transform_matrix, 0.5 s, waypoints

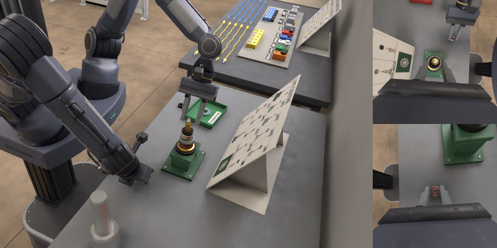R 409 -141 31, 0 50 -87, 100 0 0, 25. L 498 18 182, 0 -49 -87, -100 0 1, 36. Base. Camera 715 -659 747, -25 73 -64, 92 38 8
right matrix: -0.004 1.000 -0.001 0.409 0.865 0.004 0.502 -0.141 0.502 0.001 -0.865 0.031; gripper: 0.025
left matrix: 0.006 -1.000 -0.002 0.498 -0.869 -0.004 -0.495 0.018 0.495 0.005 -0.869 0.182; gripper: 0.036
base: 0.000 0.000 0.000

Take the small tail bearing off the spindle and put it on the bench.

right matrix: -0.004 1.000 0.001 0.409 0.866 0.003 0.500 -0.141 0.500 0.003 -0.866 0.017; gripper: 0.000
left matrix: 0.004 -1.000 0.001 0.497 -0.866 -0.004 -0.500 0.005 0.500 0.001 -0.866 0.165
